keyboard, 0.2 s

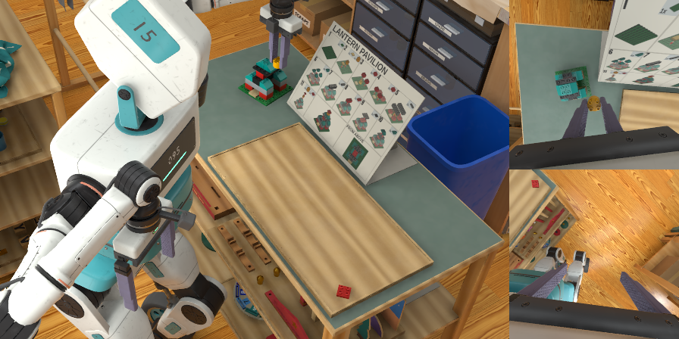R -170 1083 793, 0 100 0, -42 0 -91, 128. L 107 1230 1708, 0 100 0, 69 0 -72, 30. Base. Camera 2146, 2 70 71, 100 -3 0

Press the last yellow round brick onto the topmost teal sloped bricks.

L> a16 f5 w41 q1 x30
